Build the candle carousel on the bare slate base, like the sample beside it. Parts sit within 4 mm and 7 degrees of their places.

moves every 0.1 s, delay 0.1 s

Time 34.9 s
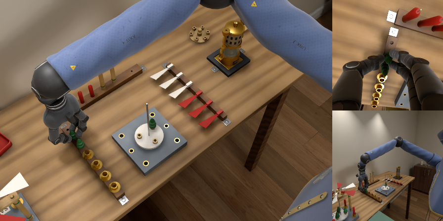C557 R425765403503600504562495578009t500482677i515513678m485513678e525640427

R504473499500496500500t500505498i500496499m500497499
R514469499499492499500i500496499
R527468499498487498500
R540477499499486498500
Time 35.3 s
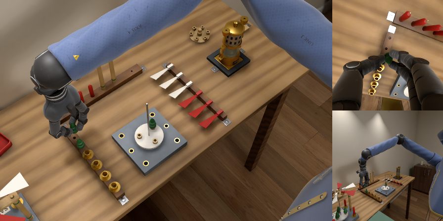C557 R428754403503600503555496584007t500483676i515513678m485513678e530633426

R549489498499487498500
R552495498499487497500
R552496498499487497500e528481519
R552497498499487497500e528481517
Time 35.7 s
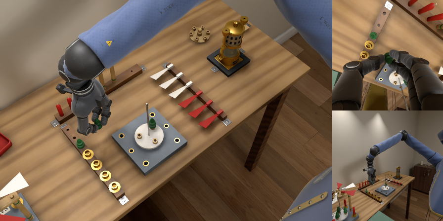C557 R449749403505600503536495593007t500483676i515513678m485513678e542621435

R552497498499487497500
R550500498499487497500
R545505497499487497500
R528515498499491497500
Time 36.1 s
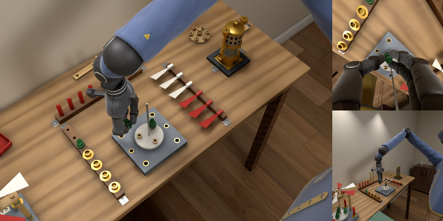C557 R470749403507600503517496598007t500483676i515513678m485513678e555613442

R512522499499494498500
R502517499
R500505498500499499500
hold
